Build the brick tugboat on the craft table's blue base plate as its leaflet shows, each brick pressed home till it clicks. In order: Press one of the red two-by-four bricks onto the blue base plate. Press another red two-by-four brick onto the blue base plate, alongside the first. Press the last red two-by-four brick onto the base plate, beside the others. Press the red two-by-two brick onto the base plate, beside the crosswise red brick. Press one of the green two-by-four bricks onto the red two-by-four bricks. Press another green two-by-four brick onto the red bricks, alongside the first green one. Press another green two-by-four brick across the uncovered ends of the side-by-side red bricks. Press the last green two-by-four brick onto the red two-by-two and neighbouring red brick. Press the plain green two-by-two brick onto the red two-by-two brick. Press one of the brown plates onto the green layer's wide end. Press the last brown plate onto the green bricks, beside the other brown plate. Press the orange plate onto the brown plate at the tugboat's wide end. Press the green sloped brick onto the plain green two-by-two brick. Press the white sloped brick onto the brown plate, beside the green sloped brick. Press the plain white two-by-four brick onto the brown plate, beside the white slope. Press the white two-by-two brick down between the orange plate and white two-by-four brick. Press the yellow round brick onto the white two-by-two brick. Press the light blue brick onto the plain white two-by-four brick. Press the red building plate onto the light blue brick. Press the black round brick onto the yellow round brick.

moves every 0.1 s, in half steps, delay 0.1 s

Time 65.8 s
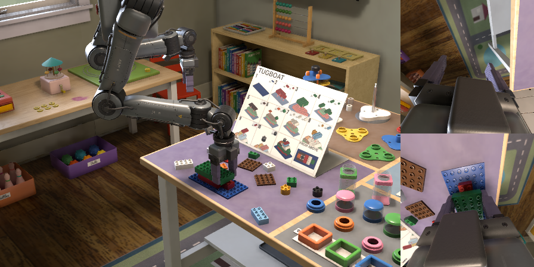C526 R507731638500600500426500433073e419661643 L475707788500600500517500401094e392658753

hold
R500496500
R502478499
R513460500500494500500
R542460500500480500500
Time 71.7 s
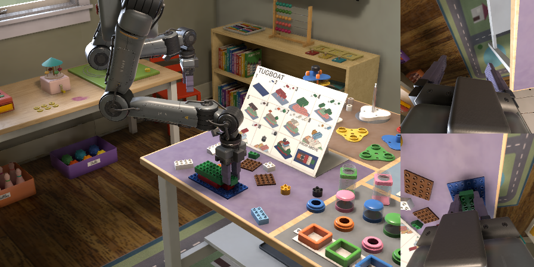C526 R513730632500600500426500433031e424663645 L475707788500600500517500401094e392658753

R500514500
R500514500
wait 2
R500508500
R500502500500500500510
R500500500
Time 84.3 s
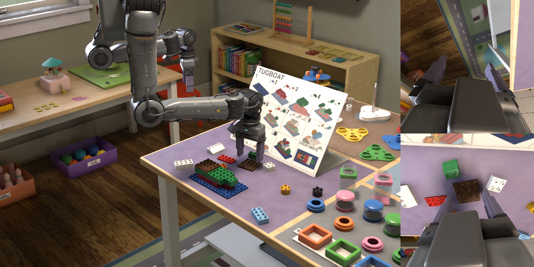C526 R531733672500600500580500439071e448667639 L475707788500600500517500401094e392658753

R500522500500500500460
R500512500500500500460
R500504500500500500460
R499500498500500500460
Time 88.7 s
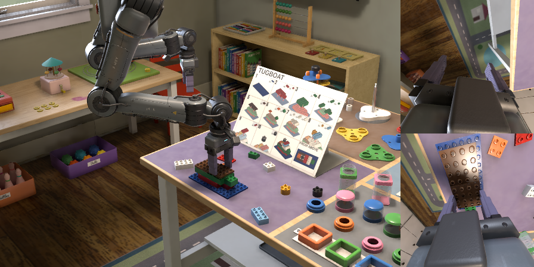C526 R504725641500600500575500566057e416659644 L475707788500600500517500401094e392657753

R500516500
R500526500
R500532500
R500538500
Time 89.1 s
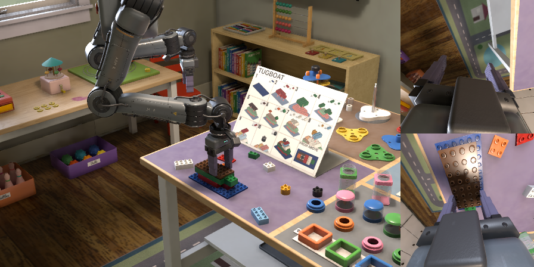C526 R505725641499600500575500567057e416659644 L475707787500600500517500401094e392657753

R498536501
hold
hold
hold
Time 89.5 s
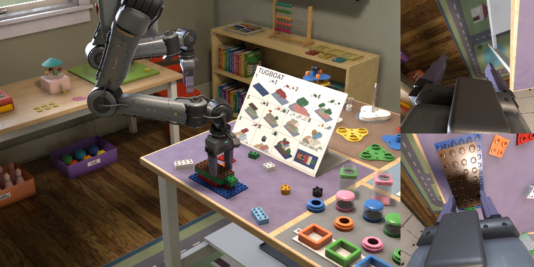C526 R505726641500600500575500566057e416659643 L475707787500600500517500401094e392657753

R498518501
R498504501500500500510
R500500500
hold
R500500500
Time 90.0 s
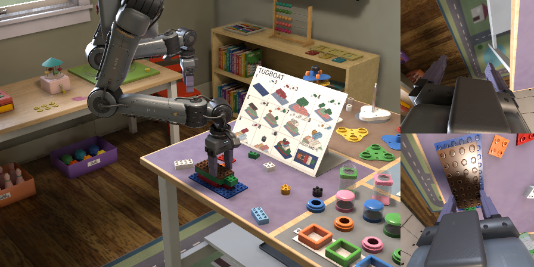C526 R505726641500600500575500567057e416659644 L475707788500600500517500401094e392658753

L500500500
hold
R499498502
R500484515500508500500
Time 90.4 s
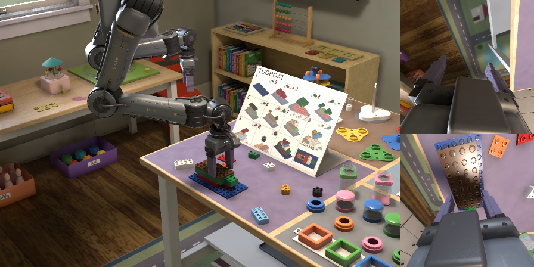C526 R504726641500600500575500566067e416659644 L475707788500600500517500401094e392657753

R503468530500518500500
R504464555500528500500
R505468578500534500465
R504486593500538500500
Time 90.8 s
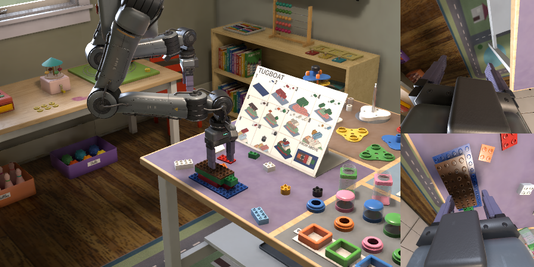C526 R505719650500600500584500554067e417659637 L475707788500600500517500401094e392657753

R504508595500540500500
R502536575500534500500
R502556547502524499500
R501554525502512499500
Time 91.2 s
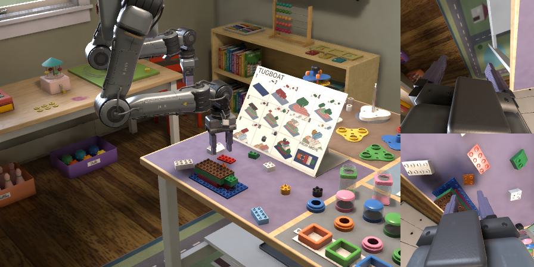C526 R506723668500600499595500530033e425662628 L475707788500600500517500401094e392657753

R501542510502504499500
R502522501
hold
hold
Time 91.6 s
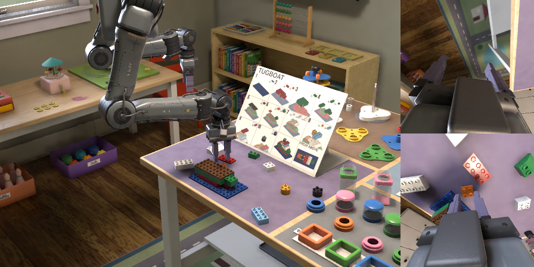C526 R506731670500600500596500526032e427662628 L475707788500600500517500401094e392657753

R500516500
R500530500
R502530499
R502522499500502500468
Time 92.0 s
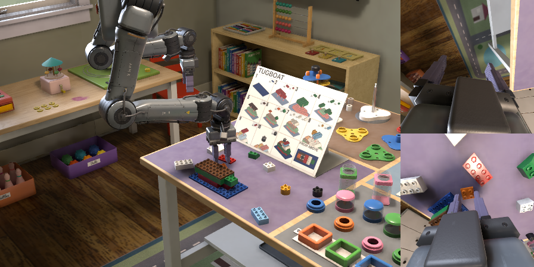C526 R506734670500600500596500526032e427662628 L475707788500600500517500401094e392657753

R500512500
R500502500500500500500
hold
hold
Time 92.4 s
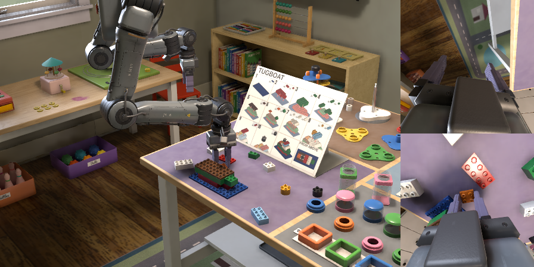C526 R506737670500600500597500526025e428663628 L475707788500600500517500401094e392657753

R500500500
R500498500
R500482500
R497464497500496500500
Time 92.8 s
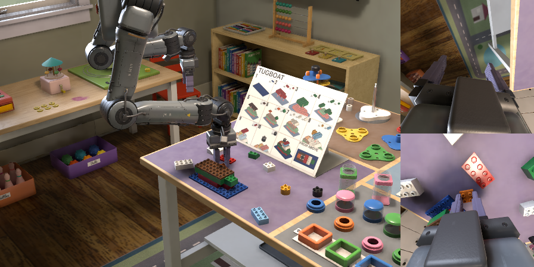C526 R506736670500600500597500526025e428663628 L475707788500600500517500401094e392657753

R491444490500488500500
R480432483500480500500
R463436468500468500500
R445450452501458502500e428468497
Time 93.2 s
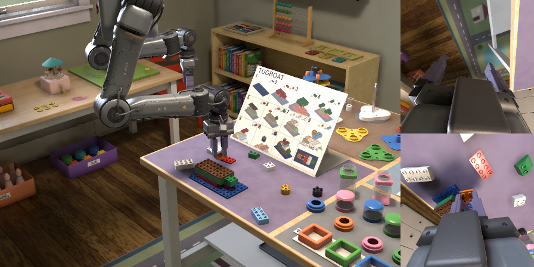C526 R502722666501600500591499541025e419660628 L475707788500600500517500401094e392657753

R444478448499456502500e430466498
R454504458498462501500
R473516473499474498500
R485518486500484500500
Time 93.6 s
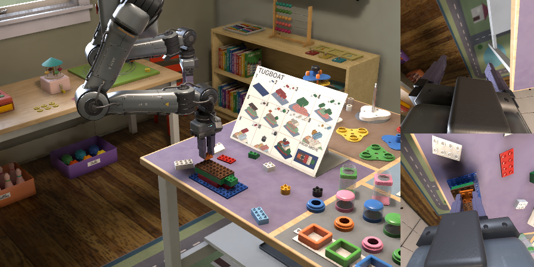C526 R492720657500600500577500564025e407653628 L475707788500600500517500401094e392657753

R494512494
hold
R500502500
hold
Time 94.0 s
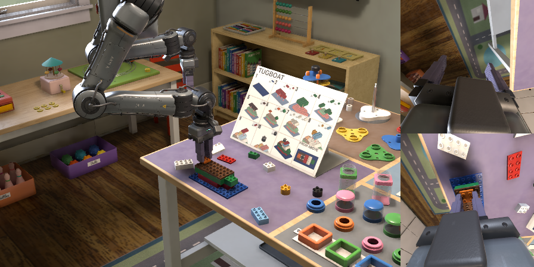C526 R491722656500600500575500566025e407653628 L475707788500600500517500401094e392657753

hold
R501502502
R501504502
R500506500
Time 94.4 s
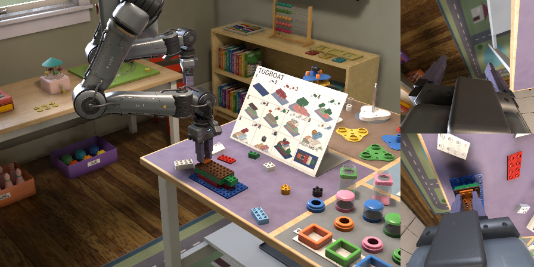C526 R491722656500600500575500566025e407653627 L475707788500600500517500401094e392657753

R500506500
R500508500
R500510500
R500516500
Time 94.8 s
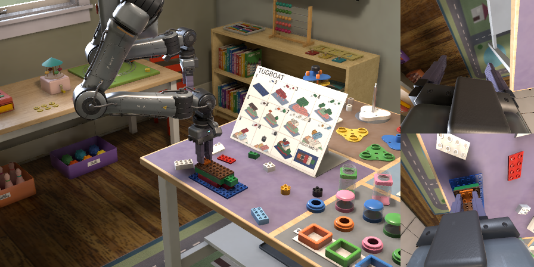C526 R491723656500600500575500566025e407653627 L475707788500600500517500401094e392657753

R500520500
R500516500
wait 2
R500508500
R500502500500500500510
R500500500
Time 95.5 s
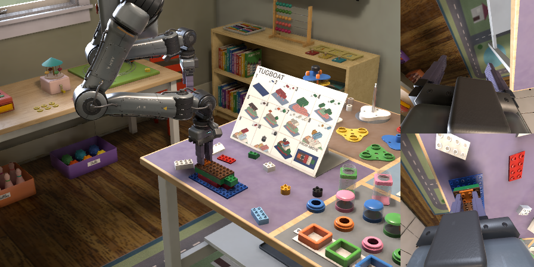C526 R491724656500600500575500566025e408653627 L475707787500600500517500401094e392657753

hold
hold
R501498502
R508486506500510500500
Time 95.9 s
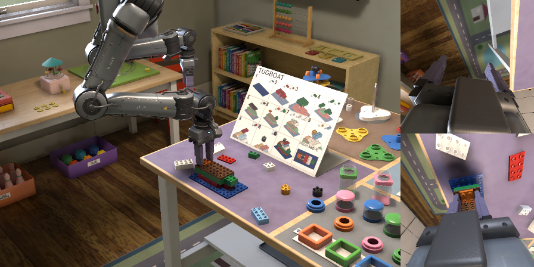C526 R491724656500600500575500566035e408653627 L475707788500600500517500401094e392657753

R516476512500522500500
R530476522500534500500
R543482531500544500510
R556490539500552500500
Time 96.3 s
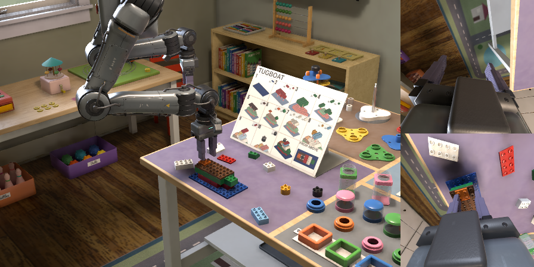C526 R496720660500600500586500550035e413657628 L475707788500600500517500401094e392657753

R565496547500554500500
R571502554500554500500
R574508557500554500500
R576512556500554500500
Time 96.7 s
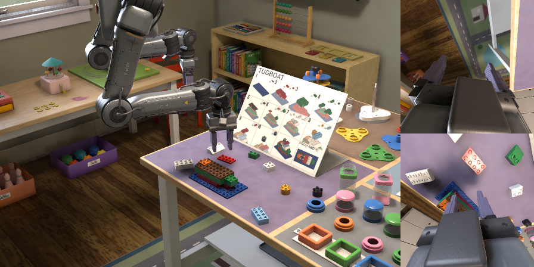C526 R510719670500600500599500512045e432664631 L475707788500600500517500401094e392657753

R575516554500556500500
R571520554500556500500
R565524549500554500500
R552526539501548498500
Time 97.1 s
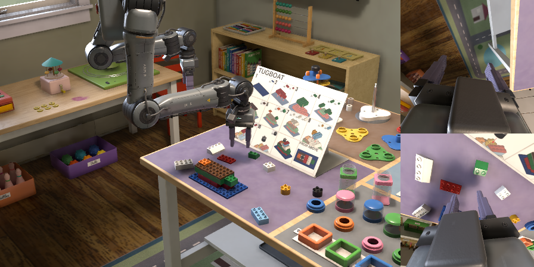C526 R527723682499600500595501469045e450667639 L475707788500600500517500401094e392657753

R540526527501542498500
R524526518500528500500
R517524514500516500500
R508516506500508500500
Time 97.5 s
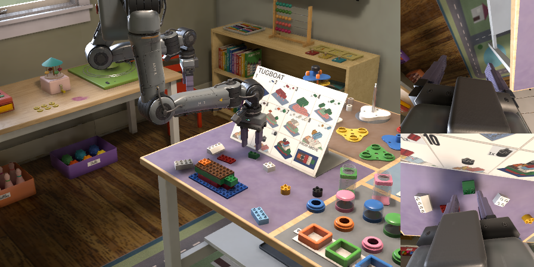C526 R534729688500600500584500445045e457667645 L475707788500600500517500401094e392657753

hold
hold
hold
R502514501
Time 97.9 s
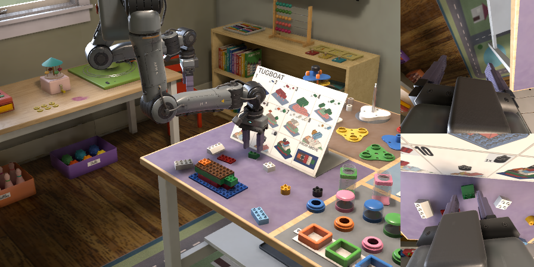C526 R535731688500600500582500443045e457667645 L475707788500600500517500401094e392657753

R506528500
R504530501
R502522499500502500460
R500512500500502500460
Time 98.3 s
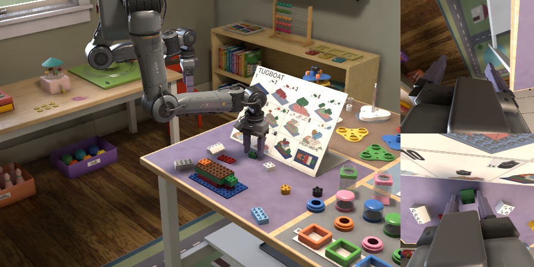C526 R536736688500600500582500443045e458666647 L475707788500600500517500401094e392657753

R500502500500500500460
hold
hold
R499502498500500500466
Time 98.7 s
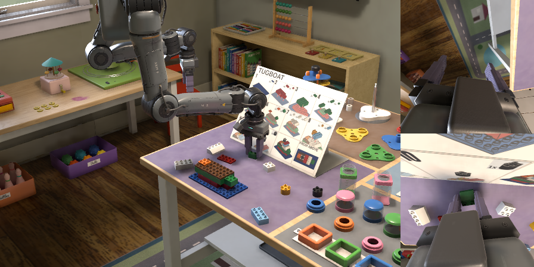C526 R536736688500600500582500443031e458666647 L475707788500600500517500401094e392657753

R499498498
R498486494500508500500
R495470489500516500500
R491464478500530500500
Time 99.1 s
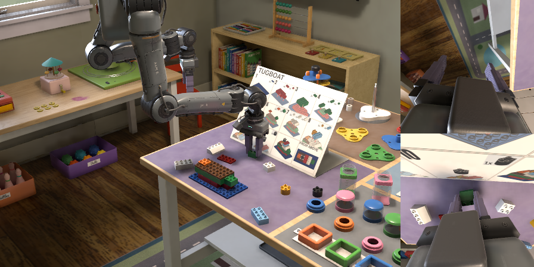C526 R535733687500600500578500438031e456667646 L475707788500600500517500401094e392657753

R488466466500542500500
R481468453500552500500
R476468443500558500500
R472472435498560501500
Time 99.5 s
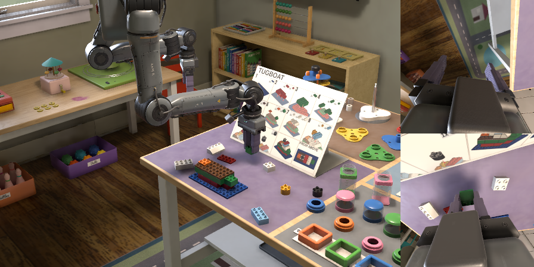C526 R532726677500600501550500413031e451667639 L475707788500600500517500401094e392657753

R472476429498560501500
R470478423500558500500
R467480420500558500500e465494461
R467486420501558502500
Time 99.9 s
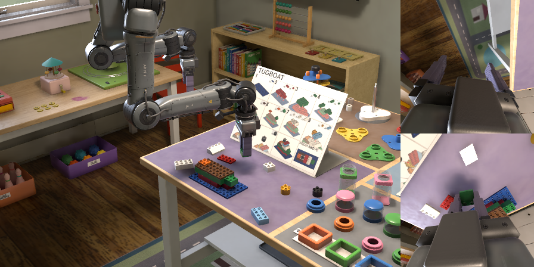C526 R525721661500600500506500400031e443666630 L475707788500600500517500401094e392657753

R470490421501560502500
R468494424498560501500
R469498428498558501500
R473502433498558501500
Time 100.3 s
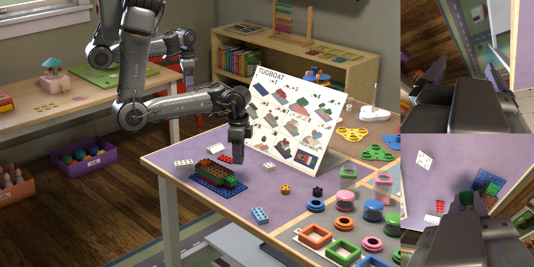C526 R518719644500600501462501408031e434664627 L475707787500600500517500401094e392657753

R476506443500558500500
R481510453500550500500
R486514467498540501500
R493518477498526501500
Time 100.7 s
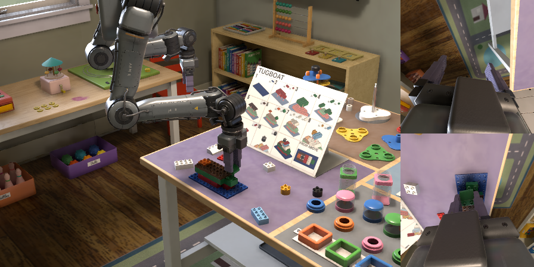C526 R513721634500600500430500429031e430663630 L475707788500600500517500401094e392657753

R495518485500514500500
R496510495500506500500
hold
hold
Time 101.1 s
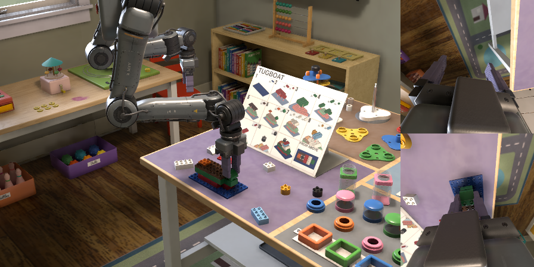C526 R513723632500600500425500434031e429664633 L475707788500600500517500401094e392657753

R502500499
R501502502
R499504502
R497506505
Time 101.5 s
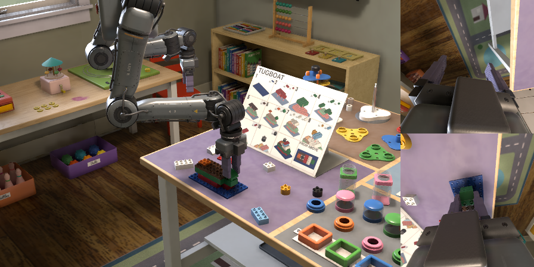C526 R513724632500600500425500434031e430664634 L475707788500600500517500401094e392657753

R497506503
R499506502
R500506500
R500510500
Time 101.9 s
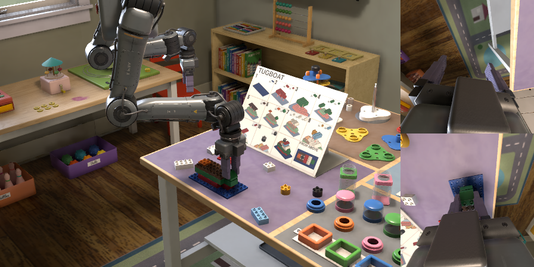C526 R512725632500600500425500434031e429664635 L475707787500600500517500401094e392657753

R500516500
R500518500
R500516500
hold
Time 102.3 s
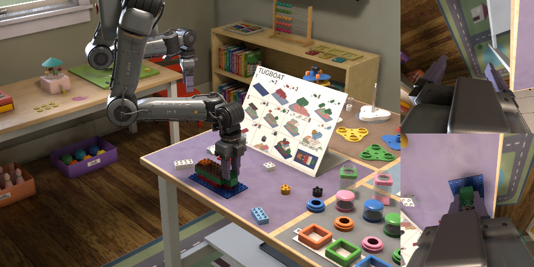C526 R512726632500600500425500434031e429664637 L475707787500600500517500401094e392657753

hold
hold
R499508502
R499502502500500500510
R499500502
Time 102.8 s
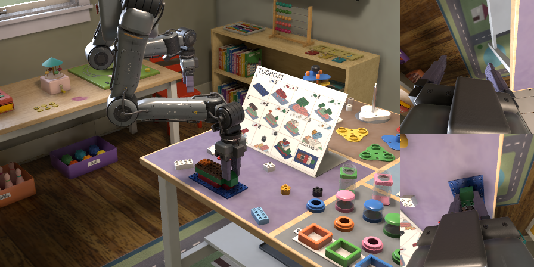C526 R512726632500600500425500434031e429664636 L475707787500600500517500401094e392657753

hold
R500500500
hold
hold
